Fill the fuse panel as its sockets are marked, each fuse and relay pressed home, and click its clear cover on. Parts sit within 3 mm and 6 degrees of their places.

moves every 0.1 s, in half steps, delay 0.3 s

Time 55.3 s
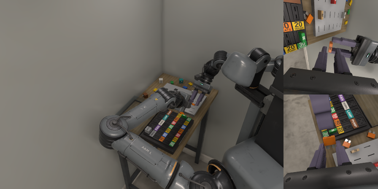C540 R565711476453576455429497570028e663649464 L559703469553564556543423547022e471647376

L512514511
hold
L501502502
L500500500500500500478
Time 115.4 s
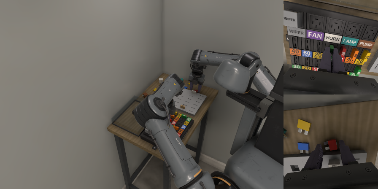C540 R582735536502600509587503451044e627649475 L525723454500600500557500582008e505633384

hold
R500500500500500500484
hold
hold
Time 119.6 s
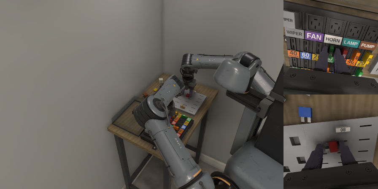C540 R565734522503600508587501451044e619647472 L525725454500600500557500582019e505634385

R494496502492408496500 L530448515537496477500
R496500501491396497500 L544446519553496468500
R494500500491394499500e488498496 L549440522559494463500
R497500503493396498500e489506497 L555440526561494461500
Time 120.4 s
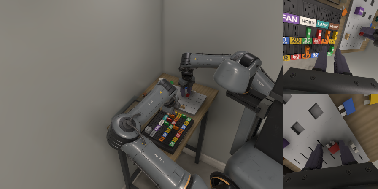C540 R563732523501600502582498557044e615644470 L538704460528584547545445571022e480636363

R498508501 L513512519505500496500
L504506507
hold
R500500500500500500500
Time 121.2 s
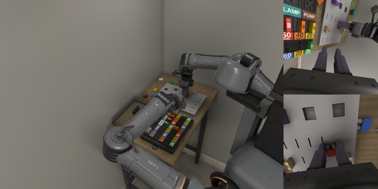C540 R562734523500600500549500587029e614647471 L547703468539564566532424556022e476648363

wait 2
R500490500
R499478498500502500500
R499466490496510501500
R496460476491522503500
R490460451479546507500
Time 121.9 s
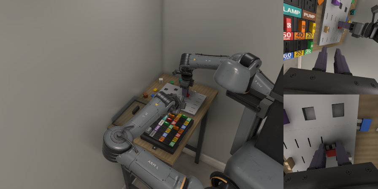C540 R562733523500600500549500587028e614647470 L547703468539564566532424556022e476648363

R484468427469570508500e539492510
R481470411460584505500e550490511 L500500500
R479470404454590501500e557498513
R477468400448592494500e558498510
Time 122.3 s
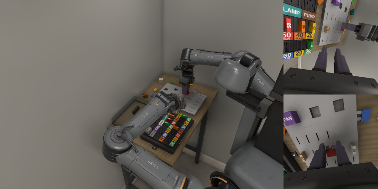C540 R561725517496600492565508575028e617643470 L547703468539564566532424556022e476648363

R479468399444590489500e561506511 Le501494497
R481468405444582483500e559520514
R482470413445572480500e554536516
R487478435457552485500
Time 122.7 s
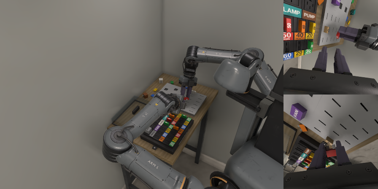C540 R557718497481593467596524513028e629642473 L547703468539564566532424556022e476648363

R491486461471532489500
R496494482485514494500
R498498494496504499500
hold
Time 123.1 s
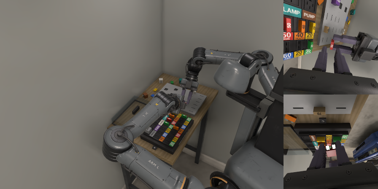C540 R553712480470580449591508459028e640648476 L547703468539564566532424556022e476647363

hold
hold
L502504506
L506510511
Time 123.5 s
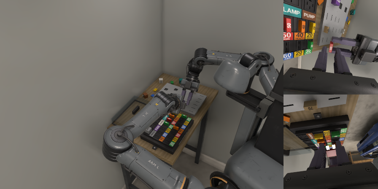C540 R552711477467576445586500449028e641650476 L547703468539564566532424556022e476647363

L512518517
L514522523
L511520522
L507512515
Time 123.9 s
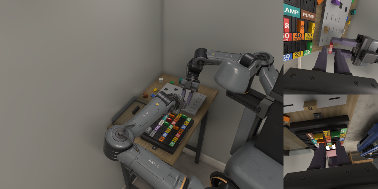C540 R552711477467576445586500449028e641650476 L548704470539564566533424556022e476647364

L504506505
L501502502
hold
L500500500500500500478
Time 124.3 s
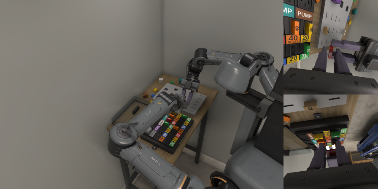C540 R552711477467577445586500449028e641650476 L551708474539565566533424556022e479650369

hold
hold
hold
hold
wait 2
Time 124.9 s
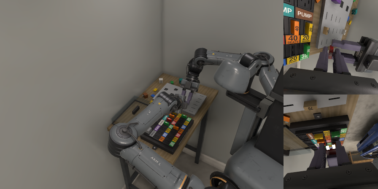C540 R552711477467576445586500449028e641650476 L551708474539565566533424556010e479650369

hold
R500500500500500500511
hold
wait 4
R501496502 L497496497
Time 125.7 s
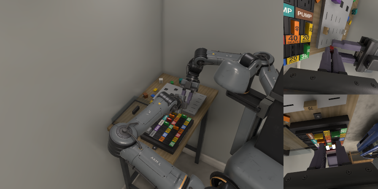C540 R552711477467576445586500449031e641650476 L551708474539565566533424556008e479650369

R504490507 L492490490
R502486518501500497500e489472493 L486486477497500503500
R495486529507500496500e471460489 L481486462490500508500
R473504540516496491512e438464485 L472496446474502517500
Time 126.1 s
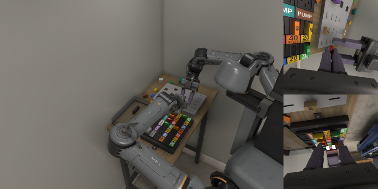C540 R552710477467576445586500449039e641650476 L550707473539564566532424556008e479650369

R446538547527494485500 L465518427454506528500
R422560551535494480500 L457532415441506537500
R415572554539494477500 L455536408435506540500e570424534
R420568552537494477500 L458534411437504538500
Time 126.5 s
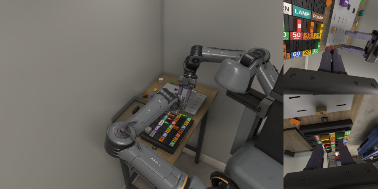C540 R549711484472583451587500451039e634643474 L545706464533576556540435565008e478643365

R432558544532494481500 L462532422444504533500
R451538531523494488500 L475532443459504524500
R473518515513498494500 L488534470479502513500
L497532491
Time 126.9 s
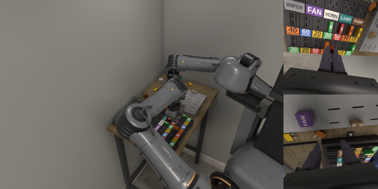C540 R534723495487595471589498454051e600645464 L537713447512597519554477581008e491629370

R498504501502500499500 L500520500498500501500
L500510500
hold
hold
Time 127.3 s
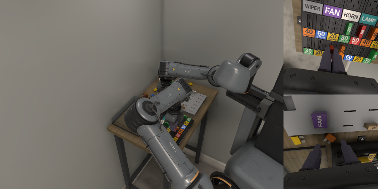C540 R527728499494598481590497456051e587651456 L533720439500600500557500582008e498628376

hold
R500504500 L500502500
R499510498 L498504501
R499520496 L498506501
R498530494 L501506502
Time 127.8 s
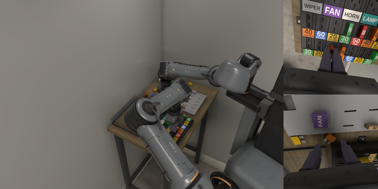C540 R527729499494598481590497456051e587651456 L533721439501600500557500583008e497629377

R497534492 L500510500
R498532494 L500514500
R499524496 L500514500
R499512498 L500512500
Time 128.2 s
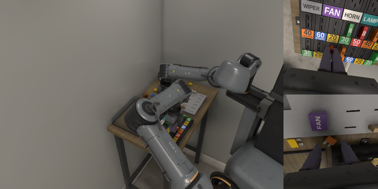C540 R526734498494598481590497456051e587653456 L533722439501600500557500582008e497630377

R500506500
hold
R500500500
R500498500500500500464
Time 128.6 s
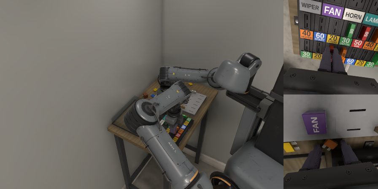C540 R526738497494598481590497456051e587656457 L533724439501600500557500582008e497631378

hold
R500500500
hold
hold
hold
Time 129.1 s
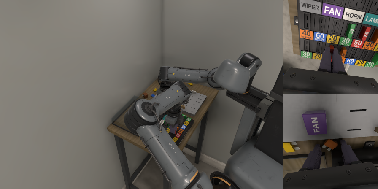C540 R526738497494598481590497456051e587656457 L533724439501600500557500582008e497631378

hold
hold
R500484500 L500510500
R502466499 L500516500
R505448503 L500524500
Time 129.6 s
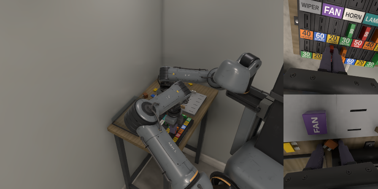C540 R526738497494598481590497456040e587656457 L533724439501600500557500582008e497631378

R515440508 L500530500
R544454517 L500524500
R571476529
R585490535 L500518500
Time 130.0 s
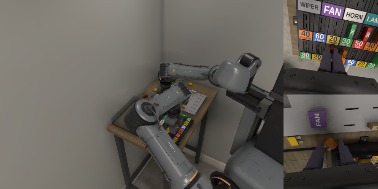C540 R526731497494598481590497456040e588652457 L533725439501600500557500583008e497632378

R583494536 L500510500
R563510525 L500504500
R539526515 L500498500
R518540504 L500496500
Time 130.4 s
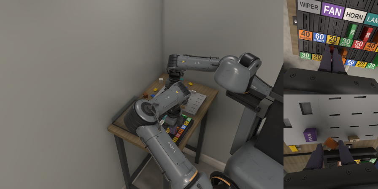C540 R542725504494598481590497456040e600644463 L533726439501600499557500582008e497632378

R505542503
R498530501
R498514501
hold
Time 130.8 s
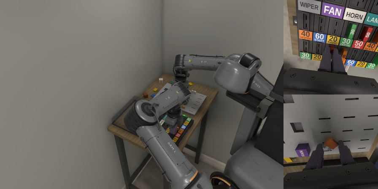C540 R549730507494598481590497456040e608645468 L533726439501600500556500583008e497632378

hold
hold
L500500500
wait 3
R500500500500500500511 L500500500500500500511
hold
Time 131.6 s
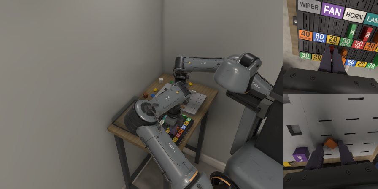C540 R549734507494598481590497456040e608647468 L533726439501600500557500582008e497632378

hold
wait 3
R500498500 L500496500
R501488502 L500486500
R501476504500504500500 L501474502499502498500
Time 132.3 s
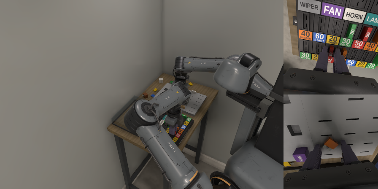C540 R549734507494598481590497456051e608647468 L533725439501600500557500582019e497632378

R500466506503516497500 L501462504499508492500
R498466507506534492491 L503460508499520479503
R494476502511558488500 L506468513500538462500
R491486499515574487500 L510474518504552448500
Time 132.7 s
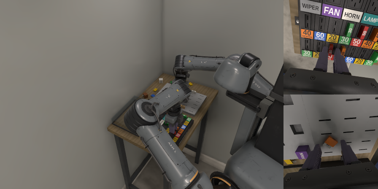C540 R549730507494598482588497453051e608646468 L533721439502600499558499582019e497630377

R491490499515578489500e504494501 L512476523513560437500
R493494498512570492500e499488496 L510474524520560432500
R493496498509546495500 L508472525527558430500
R498498501506522498500 L508472525534552430500
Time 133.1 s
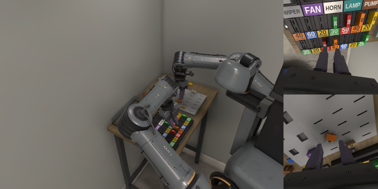C540 R548725508497600493558496419042e609644468 L535714442533594496577476560020e491632373

R500500500502508499500 L508472523539544432500
L506474519535534442500
L502482512525522460500
R500500500 L502490506516510478500
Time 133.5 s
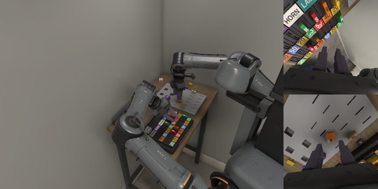C540 R547724508499600500532500405042e609643467 L537709447570571491571433522022e485643373

L503496503
L500500500501500497500
L500500500
hold
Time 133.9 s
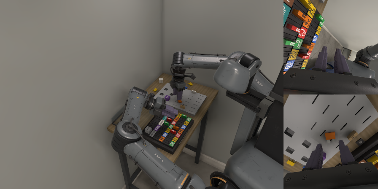C540 R547724508499600500531500405042e609643467 L537704450587548489548412494022e482652373

hold
R500504500500502500500
R500510500
R500522500500502500500
R500530500500502500500
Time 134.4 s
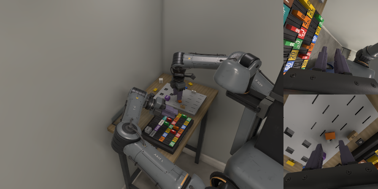C540 R547724508499600500531500405042e609643467 L537704450588547489547412494022e482653373

R500534500
R500534500
R500524500
R500512500
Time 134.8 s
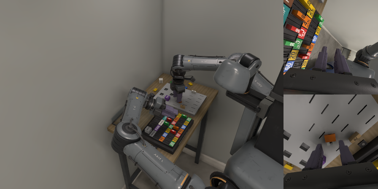C540 R547730508499600500529500404042e609645468 L537704450588547489547412494022e482653373

R500506500
hold
hold
R500498500500500500482
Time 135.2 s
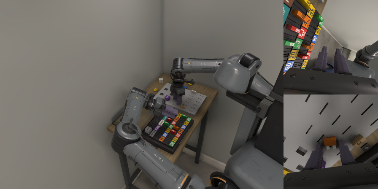C540 R547734508499600499529500404042e609648469 L537704450588547489547412494022e482653373

hold
hold
hold
hold
hold
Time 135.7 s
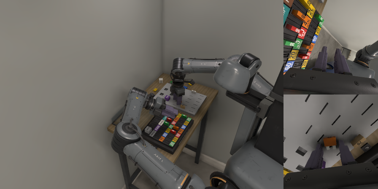C540 R547734508499600500529500404042e609648469 L537704450588547489547412494022e482653373

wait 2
R500492500
R499480498
R499466492501490502500
R500460481501474504500
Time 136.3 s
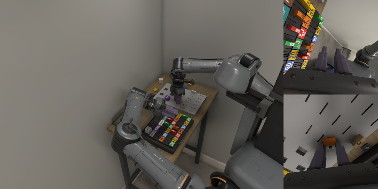C540 R547734508499600500529500404028e609648469 L537704450588547489547412494022e482653373

R502464461503448509500e550456504
R503474440506422513500
R503478427509404516500
R501480422514394516500
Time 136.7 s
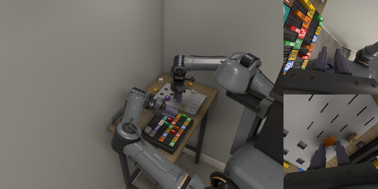C540 R547728506497600500538501408028e612644469 L537704450588547489547412494022e482653373

R503480419518394515500
R502478417520394515500e557468494
R502478417524394515500e551468489
R503478419528396516500e547472489
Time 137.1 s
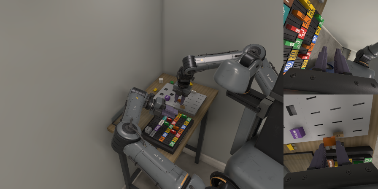C540 R547722491485599502588514454028e628635470 L537704450588547489547412494022e482653373

R503478419532396515500
R503478419536398513500
R503480421540400512500
R503480425542406511500e522476484
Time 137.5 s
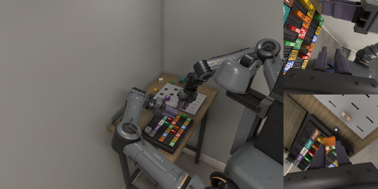C540 R548718475473596504594525525028e639629468 L537705450588547489547412494022e482653373

R501482439535424510500e514476485
R500488456525448506500
R499494477514472504500
R500498494504490501500
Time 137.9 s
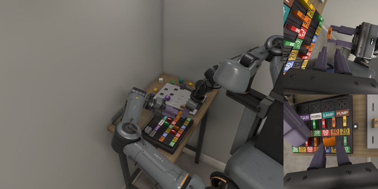C540 R548713455459591506537511592028e646624465 L537704450588547489547412494022e482653373

hold
hold
R500500500
hold
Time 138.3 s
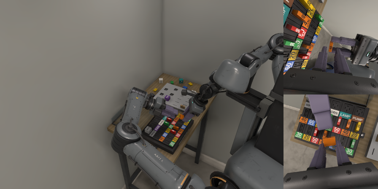C540 R548711449455589506512499599028e647622464 L537704450588547489547412494022e482652373

hold
L506504500
L515508501
L527512499
L533516498
L527516498
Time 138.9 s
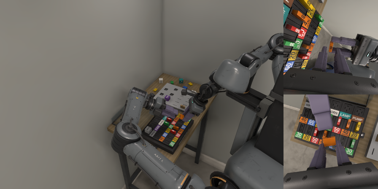C540 R548711449455589506512499599028e647622464 L537705450588547489547412494022e482653373

L518510498
hold
L502500499
L500500500500500500478
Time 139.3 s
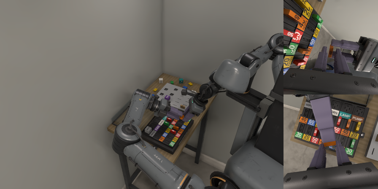C540 R548711449455589506512499599028e647622464 L544708450588547489547412494022e482655374

hold
hold
hold
hold
hold
